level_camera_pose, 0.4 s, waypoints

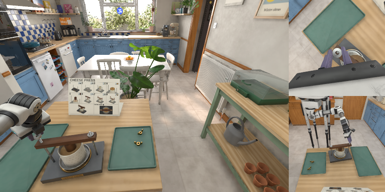R -481 448 384, -40 90 19, 44 0 90, 28. Base. Camera 691, 0 53 85, 100 0 0
R380612346460590519544500590028 B500500500

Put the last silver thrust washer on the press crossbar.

R380613346461590520544499590001
